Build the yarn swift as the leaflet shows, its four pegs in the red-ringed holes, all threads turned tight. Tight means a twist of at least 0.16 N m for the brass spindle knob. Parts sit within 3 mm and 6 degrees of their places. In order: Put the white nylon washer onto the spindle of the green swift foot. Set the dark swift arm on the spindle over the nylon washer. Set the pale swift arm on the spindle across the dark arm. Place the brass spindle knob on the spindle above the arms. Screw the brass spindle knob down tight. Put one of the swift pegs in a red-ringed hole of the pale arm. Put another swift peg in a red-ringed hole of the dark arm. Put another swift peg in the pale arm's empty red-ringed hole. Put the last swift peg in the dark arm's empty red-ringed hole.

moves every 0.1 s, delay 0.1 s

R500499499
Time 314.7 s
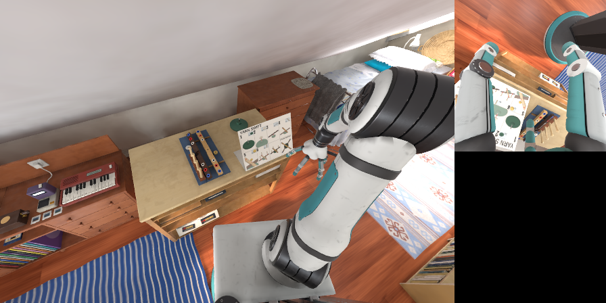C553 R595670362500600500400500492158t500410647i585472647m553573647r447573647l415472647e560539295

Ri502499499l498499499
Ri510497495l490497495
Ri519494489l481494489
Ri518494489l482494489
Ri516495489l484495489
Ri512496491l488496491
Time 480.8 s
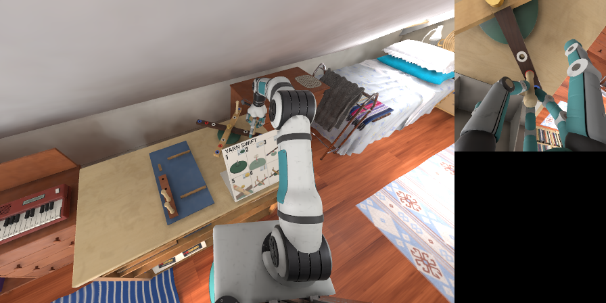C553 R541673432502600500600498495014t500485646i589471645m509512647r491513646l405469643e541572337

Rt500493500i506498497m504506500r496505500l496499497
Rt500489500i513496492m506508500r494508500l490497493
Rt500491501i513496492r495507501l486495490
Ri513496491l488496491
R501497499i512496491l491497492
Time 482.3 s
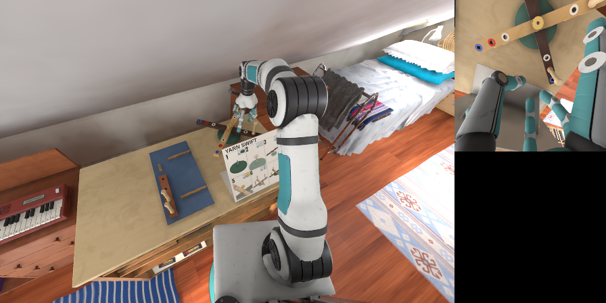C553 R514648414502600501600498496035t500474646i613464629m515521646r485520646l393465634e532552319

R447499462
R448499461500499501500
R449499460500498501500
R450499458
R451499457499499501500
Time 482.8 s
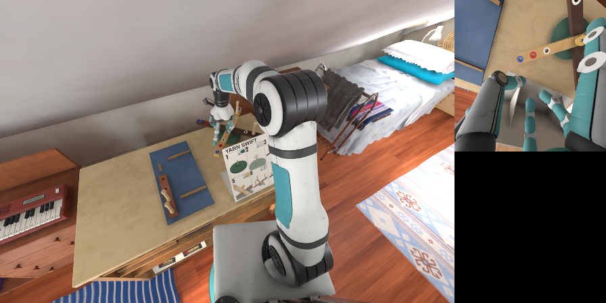C553 R488648395501600501600499499035t500474646i613464629m515521646r485520646l393465634e523545306

R453499455499499501500
R455499454499498501500
R456498452500498501500
R457499451
R457499450499499501500
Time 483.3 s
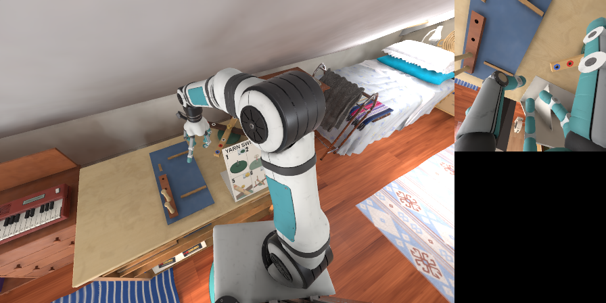C553 R462648370501600501600499502035t500474646i613464629m515521646r485520646l393465634e517541295

R458499450499498501500
R459499450
R459499450
R459501450499499501500
R462510453
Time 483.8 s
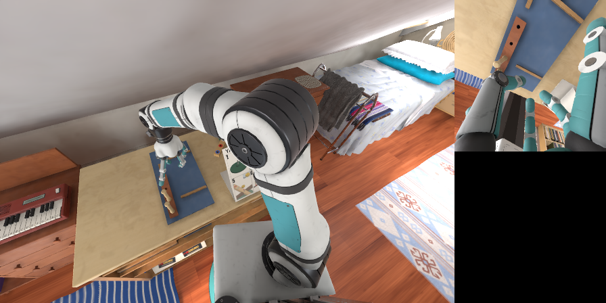C553 R437648341500600500600500504035t500474646i613464629m515521646r485520646l393465634e511541287

R467523459
R479537474500499501500
R491545488
R499539497
R502527500
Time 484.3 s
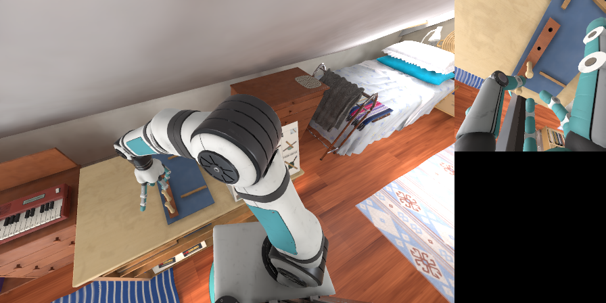C553 R427665329500600500600500505035t500474646i613464629m515520646r485520646l393465634e500546288

R502513500
hold
R501499499500500500500
hold
R501500499
R501509499
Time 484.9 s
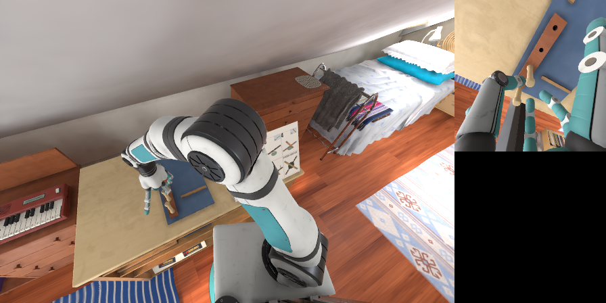C553 R427671329500600500600500505035t500474646i613464629m515520646r485520646l393465634e499548289

R500518499
R500523500
R501522500
R501518499
R501512499
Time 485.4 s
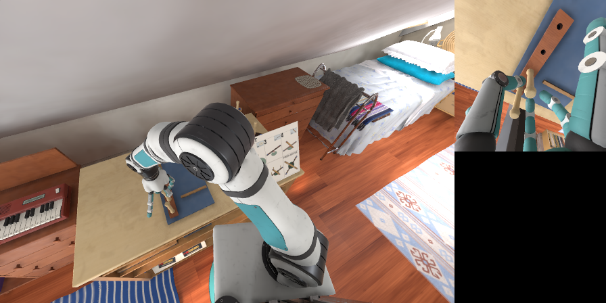C553 R427681329500600500600500505035t500474646i613464629m515520646r485520646l393465634e494552291

R501506499
hold
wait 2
Rt500503500m498498500r502498500l494498495
Rt500506500m496495500r504495500
Rt500509500m494493500r506492500
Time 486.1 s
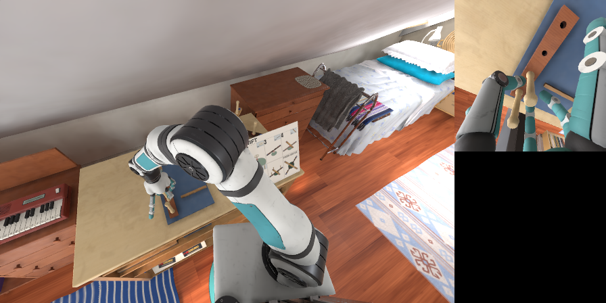C553 R426684329500600500600500505033t500475646i613464629m515520646r486520647l391465633e493553292

Rt500511500m493491500r507491500
Rt500504499m499498499r501498499
Rt500508496i497501503m495494496r505493496l500501500
Rt500500501i500499500m499498500r502498500l498500498
Rt500498501m500500501r501499501
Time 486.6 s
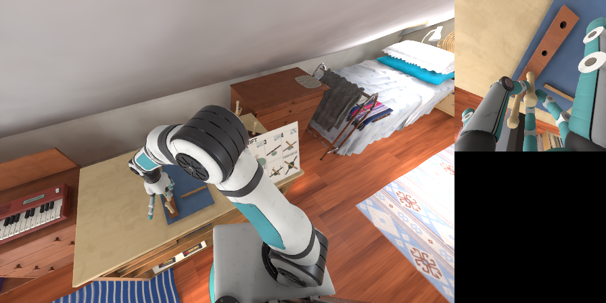C553 R426684329500600500600500505013t500486645i612464630m509512645r492512645l390464632e493553292

Rt500505497i499500501m498497498r503496497l498499498
Rt500514490i496502504m493491492r507491492l501500501
Rt500519487i494502505m490487489r510487488l504501503
Rt500517489i493502506m491488491r509488490l506502505
R502494500t500516490i494502505r508487491l506502505
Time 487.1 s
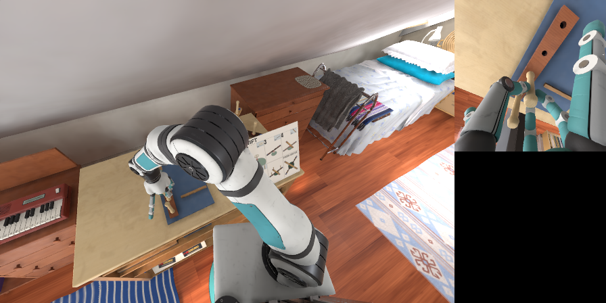C553 R426684329500600500600500505010t500487644i608465634m508511644r493510645l393465635e493553292

R502484500i494502505l506502505
R507473506i495502504r508488491
R515464516
R524465528
R532475539
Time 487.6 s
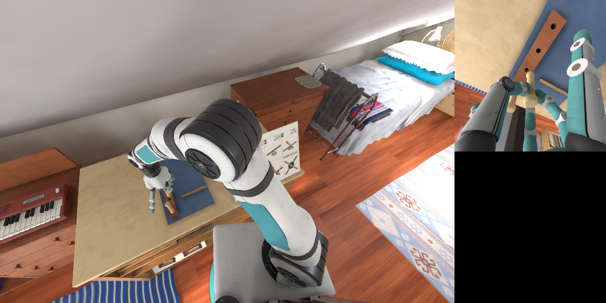C553 R431671334500600500600500505010t500487644i601467639m508511644r493510645l400468640e502547291

R537487545
R539493546
R539495546
R539495546
R539495546
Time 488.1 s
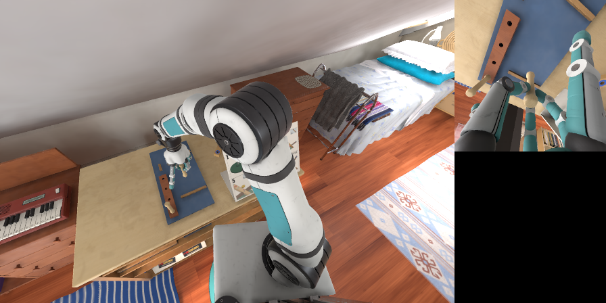C553 R452666361499600500600501505010t500487644i601467640m508511644r493510645l400468640e510546299

R539495546
R539496546
R539496546
R539495546500501500500
R539496545
